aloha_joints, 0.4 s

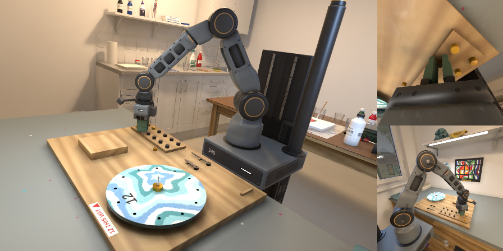R joints 38 24 114 0 42 8, 383 -253 44, 0 0 -100, -71 -70 0, 13. Torso joints 486. Base. Camera 858 517 393, -64 -69 -33, -75 65 12
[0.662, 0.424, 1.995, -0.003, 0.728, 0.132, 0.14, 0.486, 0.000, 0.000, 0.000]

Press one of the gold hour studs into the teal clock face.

[0.599, 0.345, 1.974, -0.003, 0.829, 0.155, 0.00, 0.486, 0.000, 0.000, 0.000]
